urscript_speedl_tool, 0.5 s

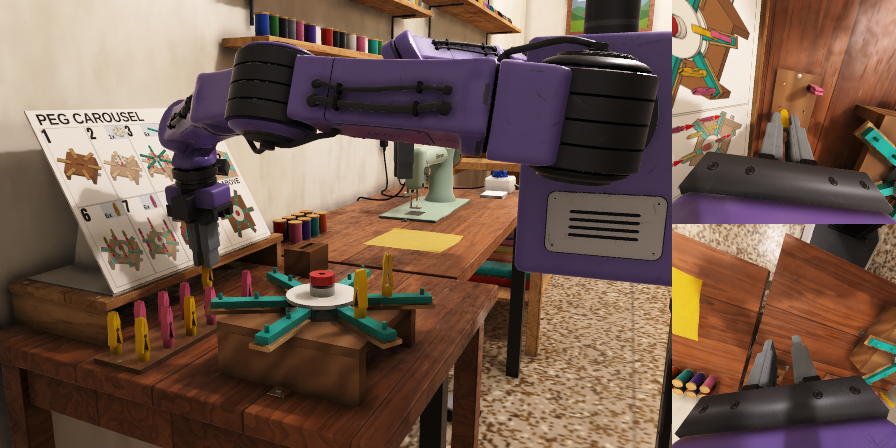R 126 130 1092, 0 100 0, 7 0 -100, 24. L -213 248 915, 5 99 11, 89 1 -45, 11. Base. Camera 346, 0 21 98, 100 1 0

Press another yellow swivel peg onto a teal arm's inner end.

speedl(in_tool([0.000, 0.000, 0.000, 0.00, 0.00, 0.00]), a=5) # right
rq_move(190) # right
speedl(in_tool([0.031, 0.178, -0.111, 0.00, 0.00, 0.00]), a=5) # left
rq_move(255) # left
set_base([0.000, 0.000, 0.000])
